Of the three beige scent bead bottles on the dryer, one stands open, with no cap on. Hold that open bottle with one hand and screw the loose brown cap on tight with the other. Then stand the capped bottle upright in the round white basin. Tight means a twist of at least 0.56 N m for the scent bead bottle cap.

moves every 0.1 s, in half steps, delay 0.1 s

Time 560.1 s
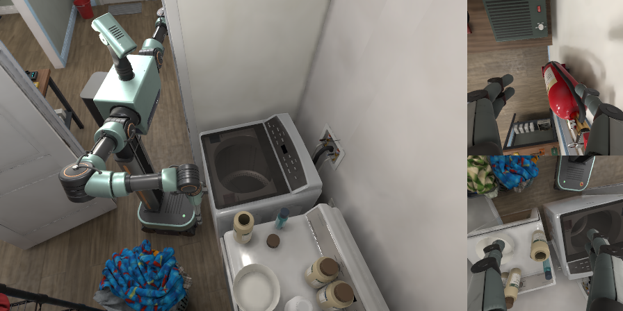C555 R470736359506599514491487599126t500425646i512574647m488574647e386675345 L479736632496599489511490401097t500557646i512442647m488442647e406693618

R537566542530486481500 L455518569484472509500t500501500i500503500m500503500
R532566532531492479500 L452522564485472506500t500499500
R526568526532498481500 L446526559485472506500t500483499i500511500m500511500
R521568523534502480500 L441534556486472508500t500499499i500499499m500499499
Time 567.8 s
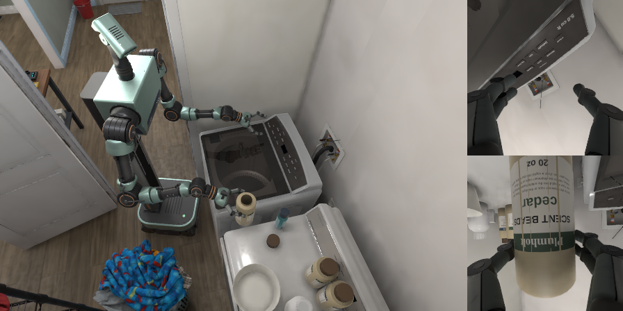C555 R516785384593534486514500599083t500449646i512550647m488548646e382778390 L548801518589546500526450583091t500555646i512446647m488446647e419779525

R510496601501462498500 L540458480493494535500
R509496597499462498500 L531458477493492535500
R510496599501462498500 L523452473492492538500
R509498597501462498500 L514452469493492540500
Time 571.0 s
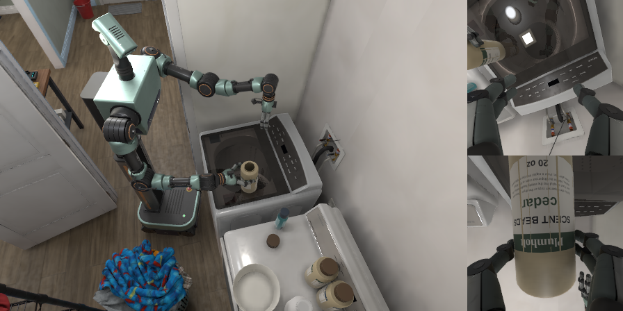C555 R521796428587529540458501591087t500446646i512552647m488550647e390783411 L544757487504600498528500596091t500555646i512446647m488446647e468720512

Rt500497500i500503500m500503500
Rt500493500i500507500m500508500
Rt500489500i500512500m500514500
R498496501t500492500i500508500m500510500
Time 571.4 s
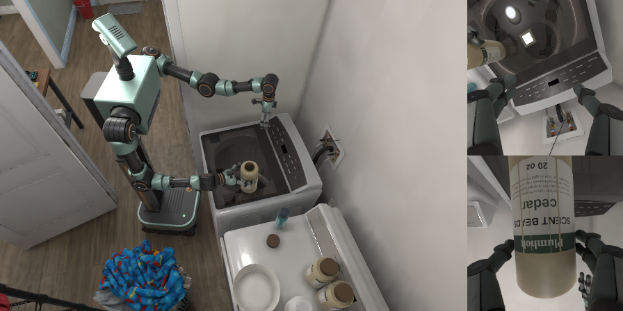C555 R521796428587530540458500591101t500440646i512558647m488558647e390783410 L544757487504600498528500596091t500555646i512446647m488446647e468720512

R491490498
R479482493
R463470486
R453458480
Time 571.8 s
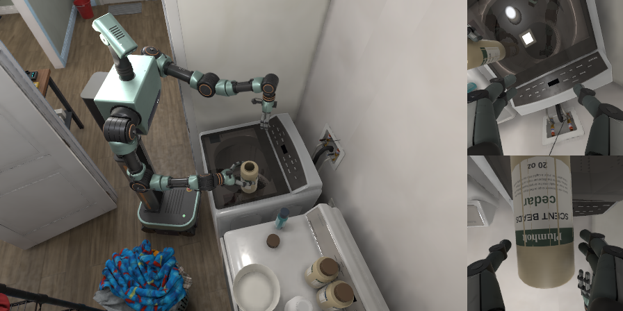C555 R518794427587530540458500591110t500436646i512562647m488563647e388783409 L544757487504600498528500596091t500555646i512446647m488446647e468720512

R446454478
R448458479
R460466482
R474474489
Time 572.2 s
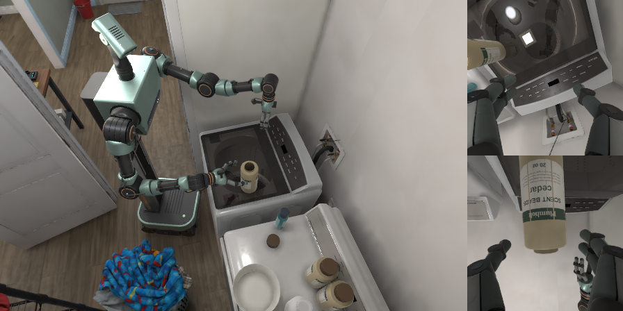C555 R508785423587530540458500591110t500436646i512562647m488563647e379781399 L544757487504600498528500596091t500555646i512446647m488446647e468720512

R486486496
hold
hold
hold
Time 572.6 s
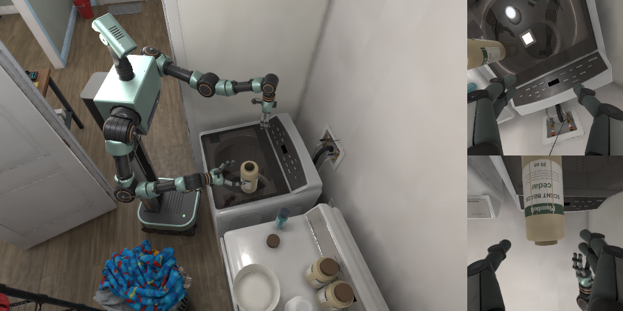C555 R506783421587530540458500591110t500436646i512562647m488563647e376779394 L544757487505600498528500596091t500555646i512446647m488446647e468720512

hold
hold
R497496503
hold
R497496503
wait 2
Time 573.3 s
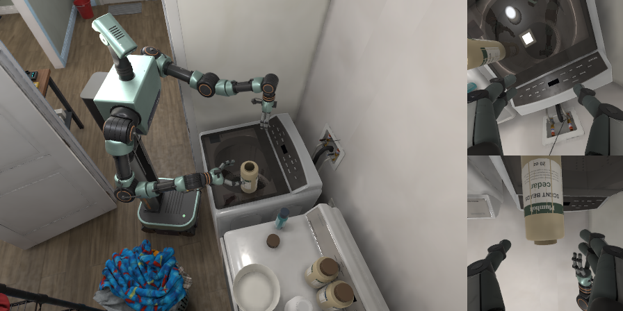C555 R505783422587529540458500591110t500436646i512562647m488563647e376779394 L544757487504600498528500596091t500555646i512446647m488446647e468720512

hold
R493498490498500501500t500509500i500493500m500493500
R487498477497498505500t500513500i500489500m500489500
R482498459496498509500i500489500m500489500
R485498442495500512500t500502500i500499500m500499500
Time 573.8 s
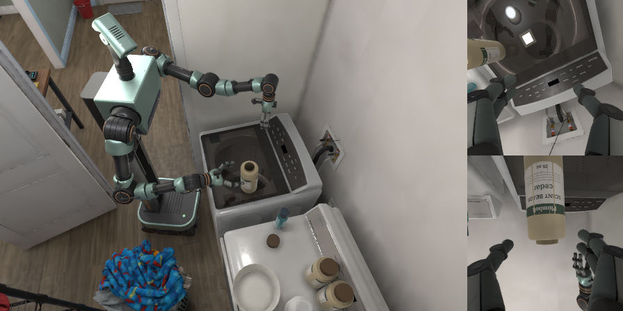C555 R504783418586532540458501591094t500445646i512555647m488555647e375775386 L544757487504600498528500596091t500555646i512446647m488446647e468720512

R505496424494502516500t500506501i500494501m500494501
R532492414495504518500t500497500i500497500m500497500
R553490416494508516500t500500499
R565490421494510514500t500499499i500501499m500501499
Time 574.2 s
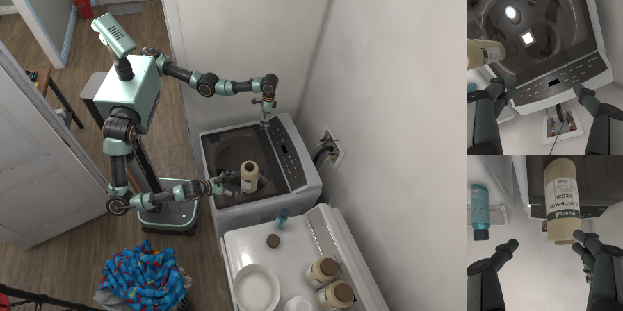C555 R507783402582543537459499591086t500447646i512550647m488550647e382766370 L544756486505600498528500596091t500555646i512446647m488446647e468720512

R565486423494510514500t500513500i500492500m500492500
R565484421494510516500t500503500i500500499m500500499
R560486418494510516500t500507500i500494500m500494500 L495498504
R561486414494510516500t500496500i500504500m500503500
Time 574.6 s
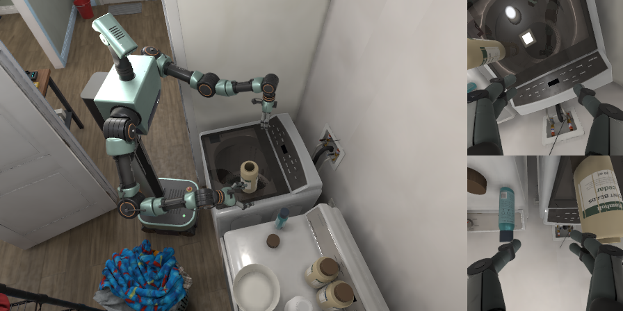C555 R521781385579553530466498594077t500453646i512547647m488547647e398764369 L544757487505600498528500596091t500555646i512446647m488446647e468720512

R561486416494510516500i500503500
R562486418492510517500t500496500
R562486418492510517500
R557484423494510514500
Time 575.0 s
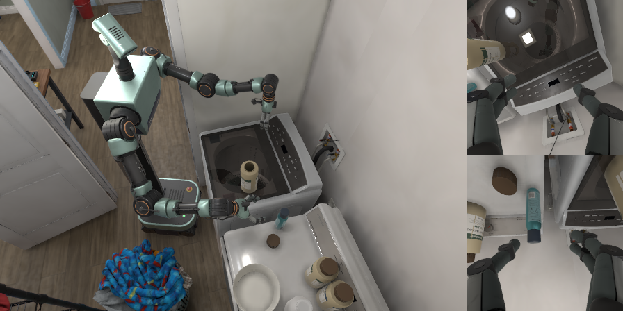C555 R534779366574564523472498596082t500450646i512549647m488549647e417758371 L544757487505600498528500596091t500555646i512446647m488446647e468720512

R549484432493510512500
R539486441494508510500
R525490457496506507500
R515492473497506505500
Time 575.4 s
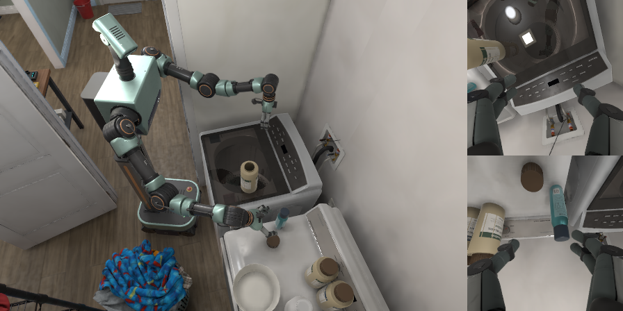C555 R543777354569570517477499597083t500449646i512549647m488549647e429751372 L544757487504600498528500596091t500555646i512446647m488446647e468721512

R505494488497504503500
hold
hold
hold
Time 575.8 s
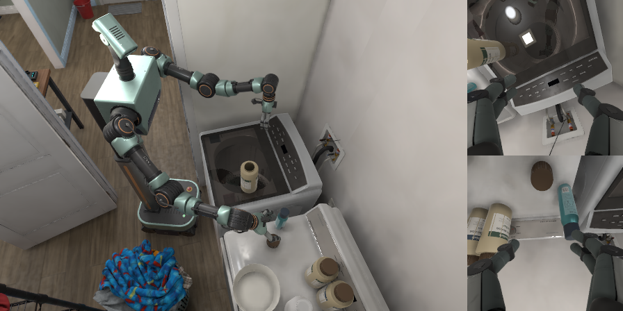C555 R546776349568572515479500598083t500449646i512549647m488549647e434747373 L544757487504600498528500596091t500555646i512446647m488446647e468721512

hold
R499498502
R499504502e507502504 L497506503e503498503
R497514503e507514502 L495518504e502510501
R497530503e507528502 L495532504e502524501
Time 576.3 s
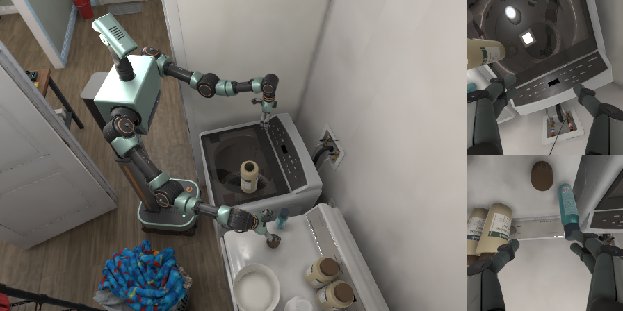C555 R546777349568572514479500598083t500449646i512549647m488549647e434748373 L544757487505600498528500596091t500555646i512446647m488446647e468721512

R497542503e507536504 L497542503e502534501
R499550502e507540504 L497550503e502540501
R499544502e507540502 L497544503e502538501
R497540503e507540502 L495542504e502538501
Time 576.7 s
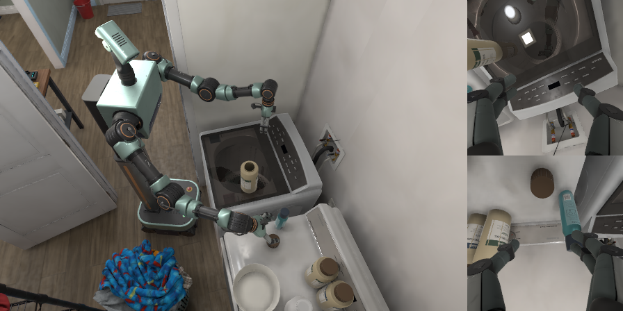C555 R546787349568572514479500598083t500449646i512549647m488549647e434757374 L544767487504600498528500596091t500555646i512446647m488446647e468731512

R495540504e505540503 L495542504e502536501
R496536501e507536502 L495538504e502532501
R496536501e507536502 L495538504e502532501
R499534502e507536502 L497536503e502532501
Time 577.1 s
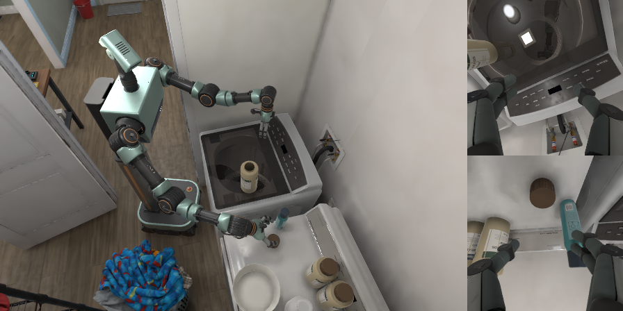C555 R546796349568572514479500598083t500449646i512549647m488549647e434766373 L544776487504600498528500596091t500555646i512446647m488446647e468740512

R497536503e507538502 L497538503e502532501
R497536503e507538502 L497538503e502534501
R497538503e507538502 L495538504e502534501
R497538503e507538502 L494538502e502534501
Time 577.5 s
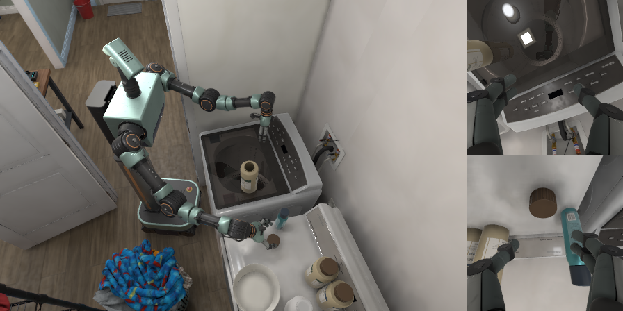C555 R546804349568572514479500598083t500449646i512549647m488549647e434774373 L544784487504600498528500596091t500555646i512446647m488446647e468748512

R497538503e507538502 L494538502e502534501
R499534502e507536502 L497536503e502532501
R499528502e509534502 L497530503e505528503
R497518503e508528500 L497520503e505518503
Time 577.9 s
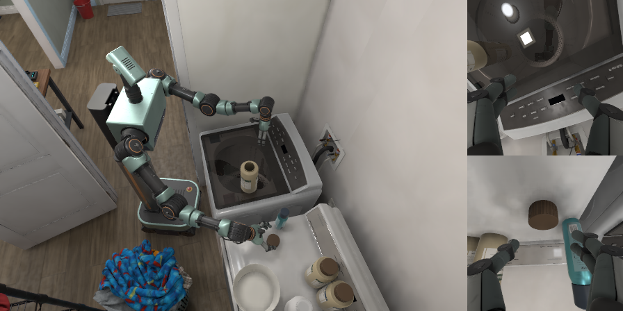C555 R546812349568572514479500598083t500449646i512549647m488549647e434783373 L544792487505600498528500596091t500555646i512446647m488446647e468756512

hold
hold
hold
hold
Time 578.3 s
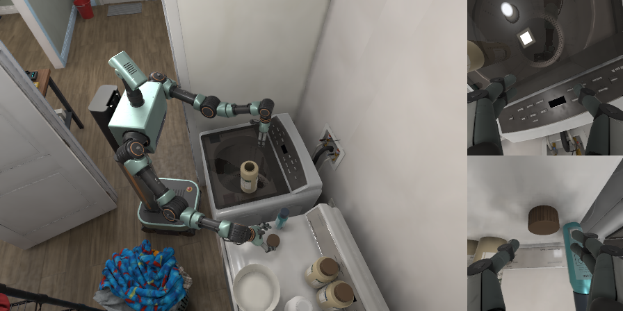C555 R546813349568572514479500598083t500449646i512549647m488549647e434785373 L544794487504600498528500596091t500555646i512446647m488446647e468758512

hold
R503510503t500506500i500495500m500496500
R507522504
R512538505i500495500m500496500
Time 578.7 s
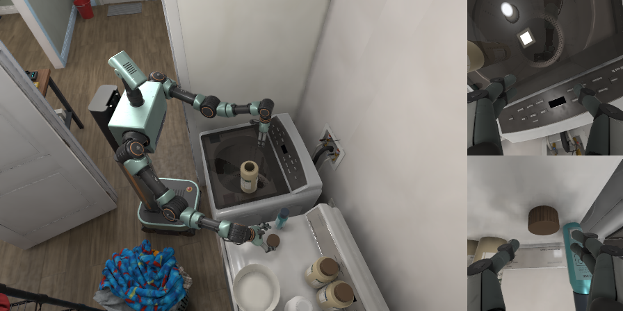C555 R546815350568572514479500598079t500452646i512548647m488548647e435785374 L544794487505600498528500596091t500555646i512446647m488446647e468758512

R514546506500500500500i500495500m500495500
R512542505i500495500
R508532506t500501500i500495500m500495500
R503516503t500503500i500495500m500495500
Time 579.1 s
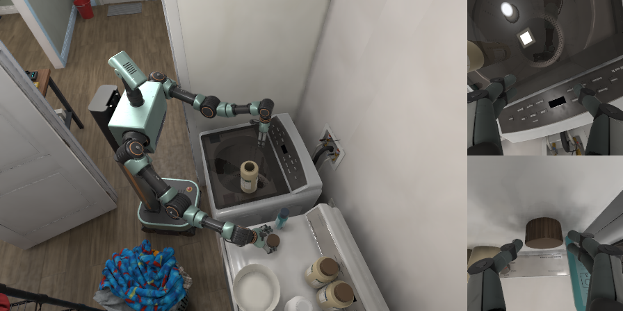C555 R549823350568572515479500598071t500455646i512543647m488543647e437784376 L544794487504600498528500596091t500555646i512446647m488446647e468758512

Rt500504500i500495500m500495500
Rt500505500i500495500m500495500
Rt500505500i500495500m500495500
Rt500505500i500495500m500495500
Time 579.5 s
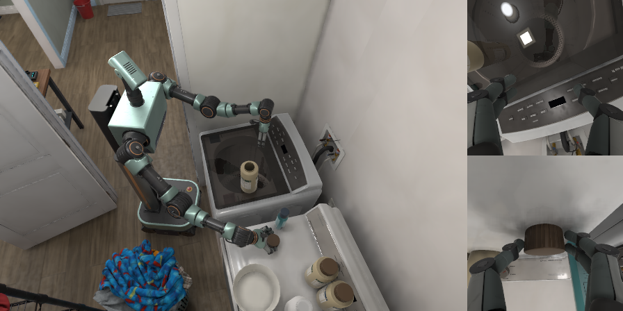C555 R550826350568572515479500598062t500459646i512537647m488538647e438783377 L544794487504600498528500596091t500555646i512446647m488446647e468758512

Rt500505500i500495500m500495500
Rt500503500i500498500m500498500
Rt500509499i500494499m500494499
Rt500516497i500489498m500489498
Rt500518496i500487497m500487497
R497496503t500518496i500486497m500486497
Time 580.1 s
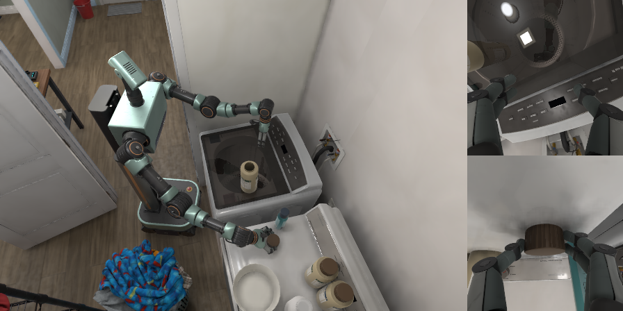C555 R550826350568572515479500598055t500463646i512534647m488535647e438783377 L544794487504600498528500596091t500555646i512446647m488446647e468758512

R497490503i500485497e507488502 L497492503e502486501
R497478503e507476502 L495480504e502474501
R497462503e507460502 L495464504e502460501
R497452503e507450502 L495454504e502450501
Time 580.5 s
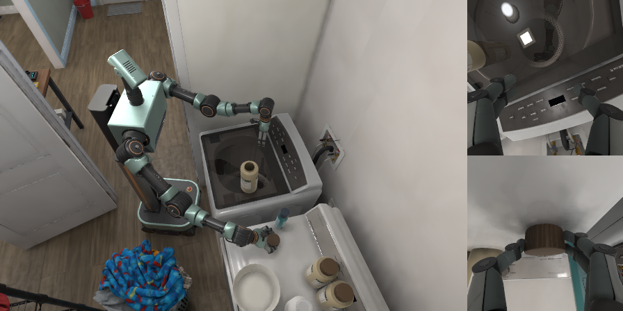C555 R550823350568572515479500598055t500463645i512534647m488534647e438782377 L544791487504600498528500596091t500555646i512446647m488446647e468756512

R497442503e507446502 L497442503e503440503
R497438503e506448500 L497440503e505438503
R497442503e506450500 L497446503e503442503
R496450501e507450502 L495454504e502448501
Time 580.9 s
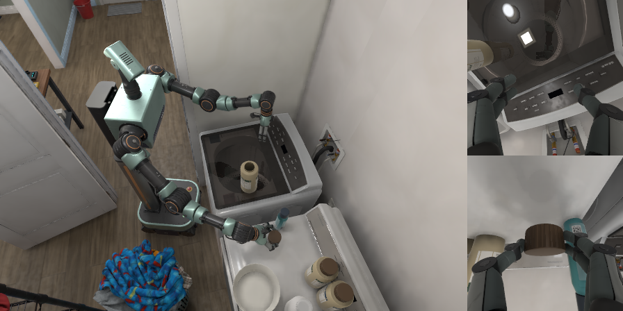C555 R550812350568572515479500598055t500463645i512534647m488534647e438772377 L544780487505600498528500596091t500555646i512446647m488446647e468746512

R496452501e507448502 L495454504e502448501
R497452503e507448502 L497452503e502446501
R497452503e507450504 L496452501e502446501
R497450503e507450502 L494452502e502446501
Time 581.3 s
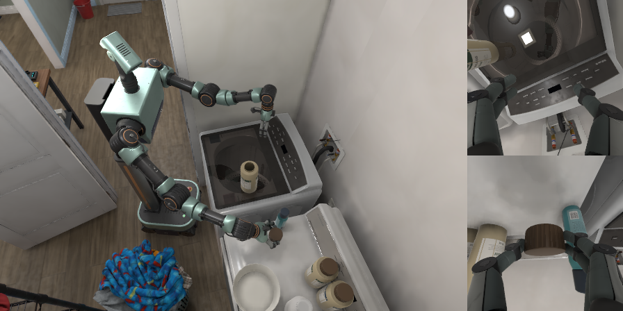C555 R550803350568572515479500598055t500463645i512534647m488534647e438763377 L544771487504600498528500596091t500555646i512446647m488446647e468736512

R497452503e507450502 L495456504e502448501
R497452503e507448502 L495454504e503448503
R497454503e507448504 L497454503e503448503
R497458503e507448504 L497460503e502450501
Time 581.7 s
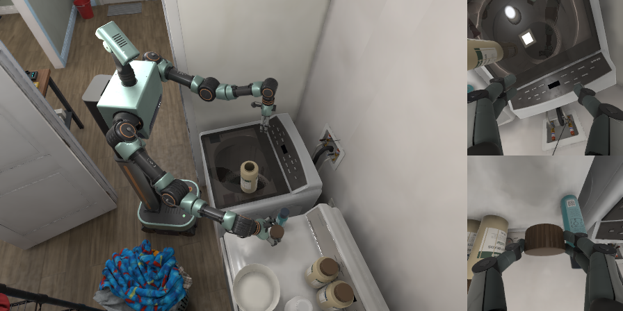C555 R550792350568572515479500598055t500463645i512534647m488534647e438751377 L544760487504600498528500596091t500555646i512446647m488446647e468724512

R497472503e507458504 L495474504e501462502
R497484503 L495488504
hold
hold
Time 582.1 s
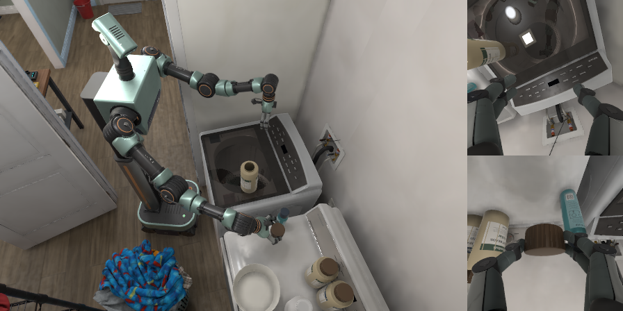C555 R550789350568572515479500598055t500463645i512534647m488534647e438746377 L544757487504600498528500596091t500555646i512446647m488446647e468721512

hold
hold
R484492509500498500500
R471486516
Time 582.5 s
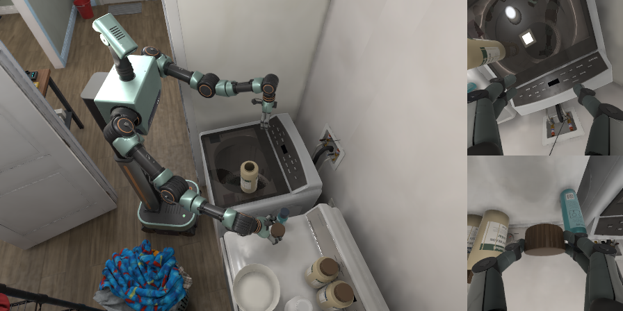C555 R550788351568572515479500598055t500463645i512534647m488534647e437747377 L544757487504600498528500596091t500555646i512446647m488446647e468721512

R458478529500496500500
R448472544500492500500
R446468567500490500500
R450464587500488500500
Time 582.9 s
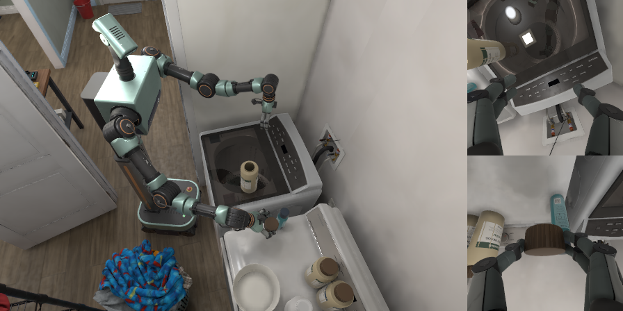C555 R542785357567572517475500597055t500463645i512534647m488534647e429753375 L544757487504600498528500596091t500555646i512446647m488446647e468721512

R461460605500490500500
R470460608500492500500
R475460609502492499500
R472462608502492499500
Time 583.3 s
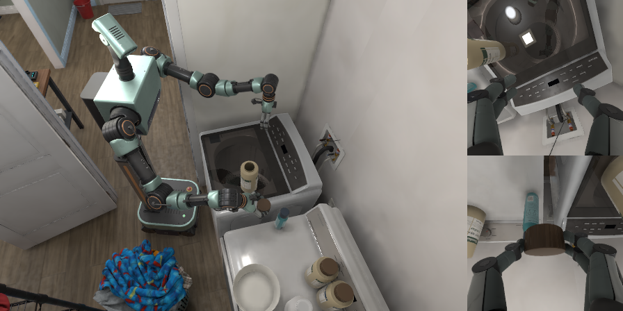C555 R534776380566572522469500595055t500463645i512534647m488534647e421762378 L544757487504600498528500596091t500555646i512446647m488446647e468720512

R470462606502492499500
R466462605499492498500
R467462605499492498500
R468464607501492498500
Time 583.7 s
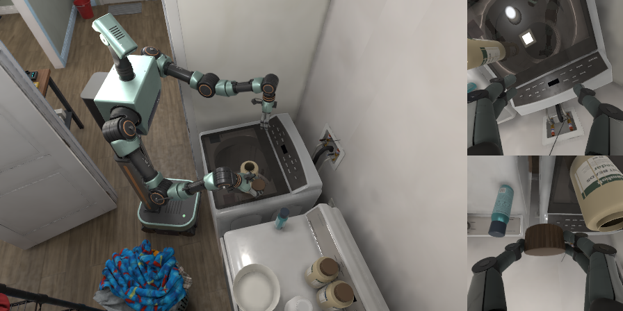C555 R528770399566571524464501593055t500463645i512534647m488534647e420767385 L544757487504600498528500596091t500555646i512446647m488446647e468720512

R468472607501490498500
R467484605501490496500
R471500594501492496500
R473512574501494498500
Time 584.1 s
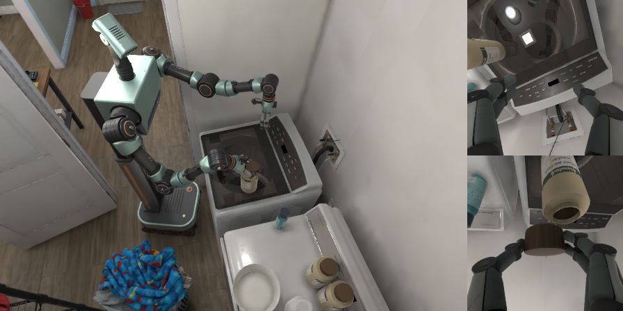C555 R522766423566569529458501591055t500463645i512534647m488534647e420775407 L544757487504600498528500596091t500555646i512446647m488446647e468720512

R482522547
R491524521
R497518505502498499500
hold
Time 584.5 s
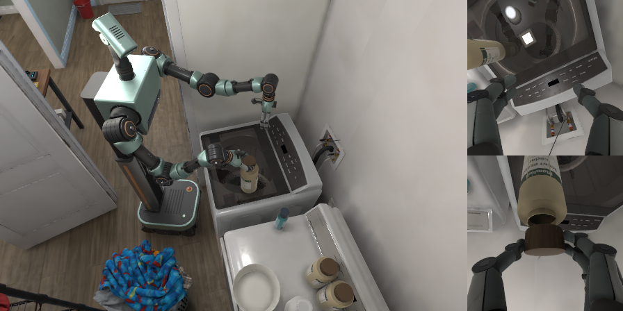C555 R520770429566569530457501590055t500463645i512534647m488534647e418777415 L544757487505600498528500596091t500555646i512446647m488446647e468720512

hold
hold
R496504501
R498512499
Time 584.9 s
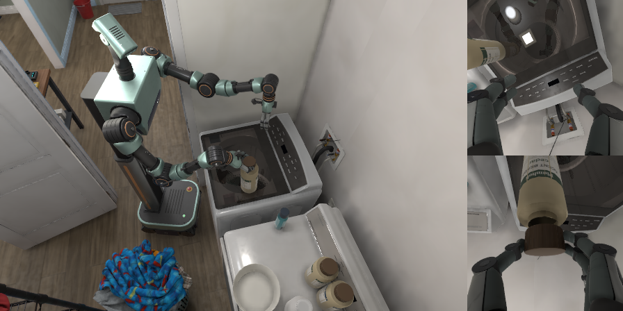C555 R520771429566569531456500590055t500463645i512534647m488534647e417778414 L544757487504600498528500596091t500555646i512446647m488446647e468720512

R499518496
R499516496
R498516499
R498512501
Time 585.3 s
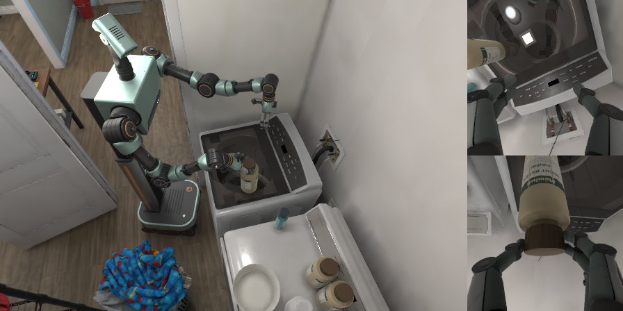C555 R520775428566569531456500590055t500463645i512534647m488534646e414778413 L544757487504600498528500596091t500555646i512446647m488446647e468720512

R499512502
R499512502498500501500
R499510502
hold
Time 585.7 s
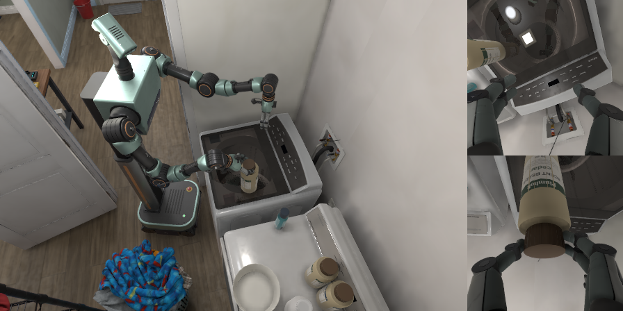C555 R519776428566568531456501590054t500462645i512534647m488534646e414779413 L544757487505600498528500596091t500555646i512446647m488446647e468720512

hold
R501498502
R499488502
R497480503
R495476504
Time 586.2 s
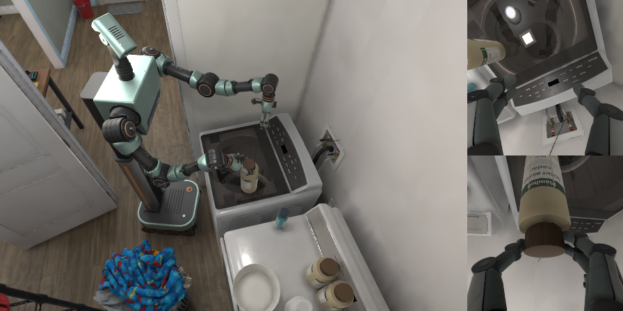C555 R520775428566569531456501590055t500462645i512534647m488534646e415778414 L544757487504600498528500596091t500555646i512446647m488446647e468720512

R495480504
hold
hold
hold
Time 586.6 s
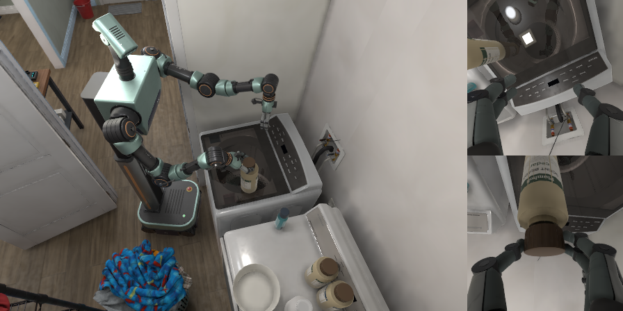C555 R519772428566569531456501590055t500462645i512534647m488534646e416778414 L544757487504600498528500596091t500555646i512446647m488446647e468720512

R502500501497500505500
R505502503496500509500
R505504505496500509500
R503506503496500509500
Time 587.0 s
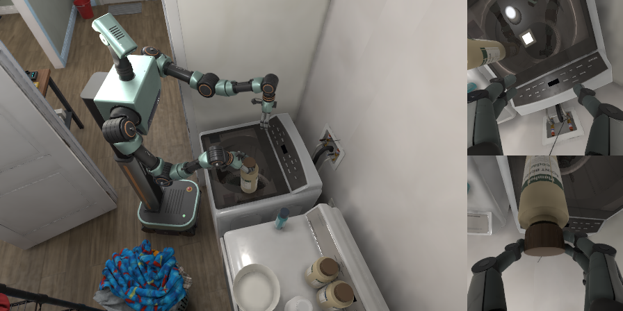C555 R520773428563571530456501590055t500462645i512534647m488534646e418777415 L544757487504600498528500596091t500555646i512446647m488446647e468720512

R499504502
R496502501
R494502500
R494502500499502498500
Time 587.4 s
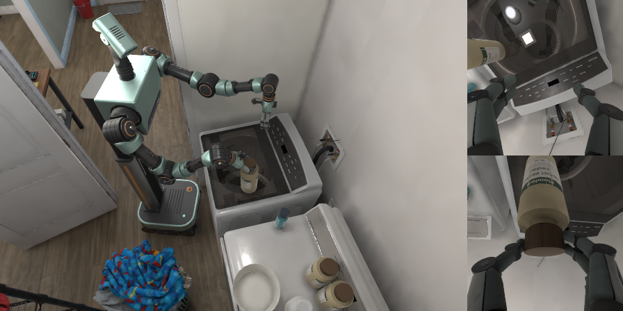C555 R520774429560574529456500590055t500462645i512534647m488534646e420776416 L544757487504600498528500596091t500555646i512446647m488446647e468720512

R496504499501502496500
R498506501503500495500
R498506501503500495500
R498506501501500496500
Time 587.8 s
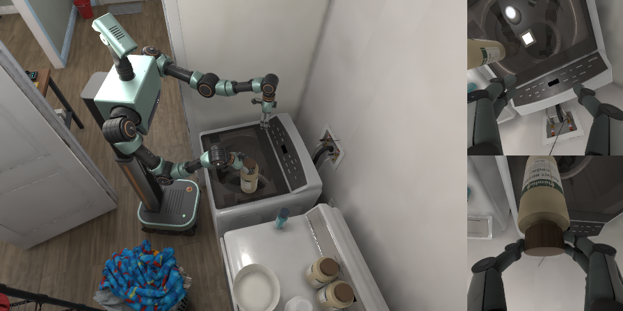C555 R520775428562573529457500590055t500462645i512534647m488534646e417777416 L544757487504600498528500596091t500555646i512446647m488446647e468720512

R497504503
R499502502
hold
hold
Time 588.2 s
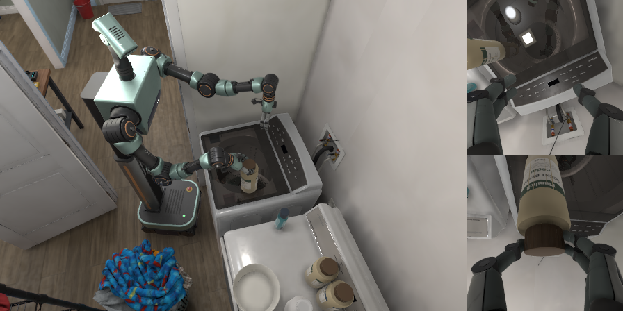C555 R520776428563571529457501590055t500462645i512534647m488534646e416778416 L544757487504600498528500596091t500555646i512446647m488446647e468720512

hold
Rt500514498i500489498m500490499
Rt500505500i500496500m500497500
Rt500499500i500501500m500501500
Rt500498500i500502500m500502500
Rt500497500i500503500m500503500
Rt500496500i500504500m500504500
Rt500488500i500513500m500512500
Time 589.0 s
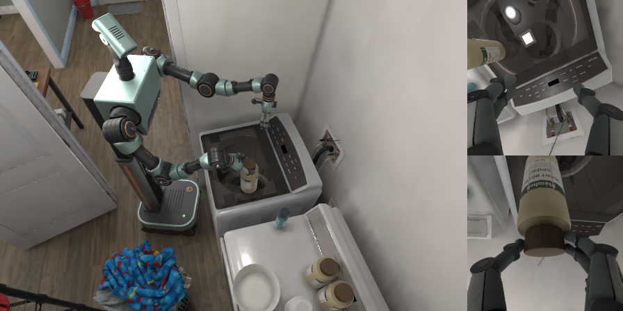C555 R520777428563572529457501590062t500459646i512537647m488537646e416778416 L544757487504600498528500596091t500555646i512446647m488446647e468720512

Rt500481500i500520500m500520500
R496496501t500475500i500526500m500526500
Rt500483500
Rt500490499
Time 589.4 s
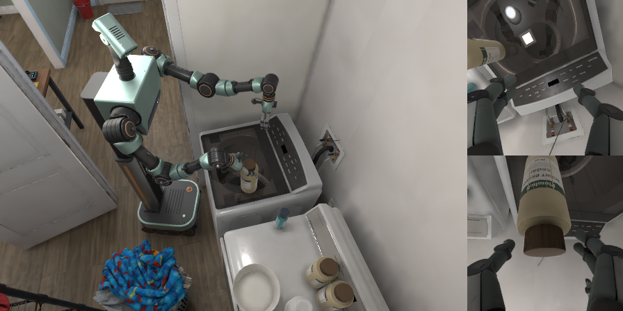C555 R520777428563572530457501590110t500435646i512562647m488562647e416778416 L544757487504600498528500596091t500555646i512446647m488446647e468720512

hold
Rt500499500
Rt500501500
Rt500501500
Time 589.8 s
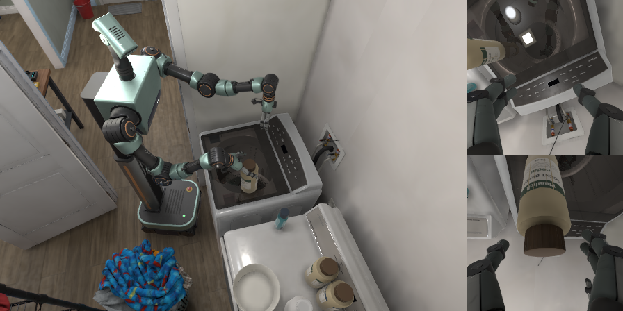C555 R520777428563572529457501590115t500434645i512565647m488566647e416778416 L544757487504600498528500596091t500555646i512446647m488446647e468720512

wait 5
R498498501502500499500
R496498499503500495500
R491500498504500493500
R489500497505500488500
